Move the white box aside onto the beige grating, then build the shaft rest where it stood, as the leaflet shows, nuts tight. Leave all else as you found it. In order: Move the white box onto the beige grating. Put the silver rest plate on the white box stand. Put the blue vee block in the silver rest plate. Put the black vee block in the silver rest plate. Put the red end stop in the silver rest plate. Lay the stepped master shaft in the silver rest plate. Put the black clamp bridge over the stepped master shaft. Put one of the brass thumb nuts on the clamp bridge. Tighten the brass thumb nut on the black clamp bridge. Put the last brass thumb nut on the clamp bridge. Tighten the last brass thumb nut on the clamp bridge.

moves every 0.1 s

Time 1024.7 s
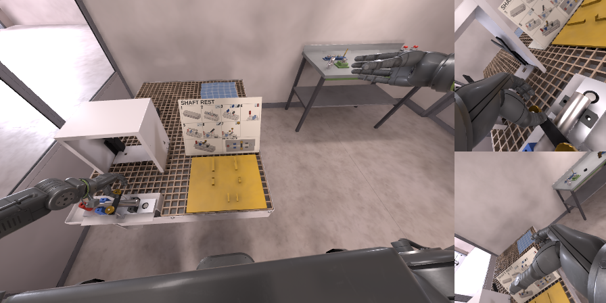C552 R573539343410521539544524587080t513490603i518589604m503590605r489590602l476588586e621579256 L389645315500600500478500403040t517488605i520435605m505435605r491467556l482467550e368562231

L493502488500491500500t493503500
L498501491499480500500t498499500
L501500496499469500500t500496500
L501499499500466500500
L500498500502473500500
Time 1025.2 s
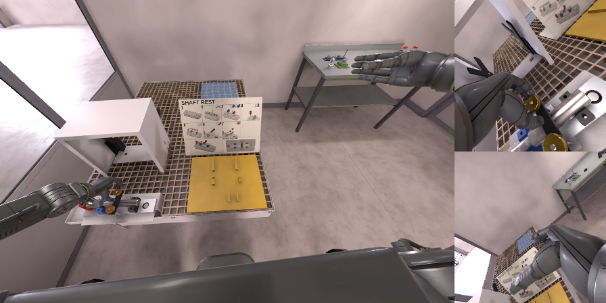C552 R573539343411521539544524587080t513490603i518589604m503590605r489590602l476588586e621579256 L388646312500600498504498400039t512487605i520435605m505435605r491467556l482467550e368560231

hold
hold
L500499500500498500500
hold
hold
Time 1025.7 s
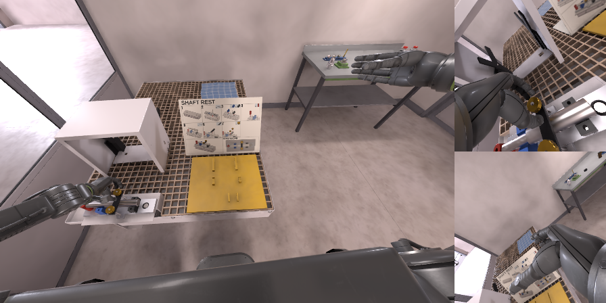C552 R573539343411521539544524587080t513490603i518589604m503590605r489590602l476588586e621579256 L388646313500600500517500402038t512486605i520435605m505435605r491467556l482467550e368561231

hold
L501500499t500495500i500505500m500505500
hold
L501500499i500505500m500505500
Lt500495500i500505500m500506500
